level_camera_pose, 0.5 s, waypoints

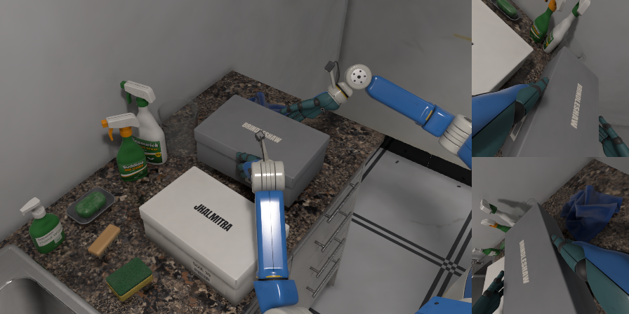R 166 892 1059, -56 23 -79, -48 69 54, 30, tips 56 104 74, 27 143 97, 5 153 102. L 94 894 958, 52 25 82, 68 -69 -23, 30, tips 56 -104 74, 27 -144 96, 4 -154 102. Base. Camera 1972, 0 69 73, 100 0 0
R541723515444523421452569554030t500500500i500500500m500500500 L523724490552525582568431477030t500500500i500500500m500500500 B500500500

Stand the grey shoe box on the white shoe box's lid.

R539701510445521419450570552015t499501501i500494506m501495505 L523701487555522581567431474014t501500500i500506506m502506506
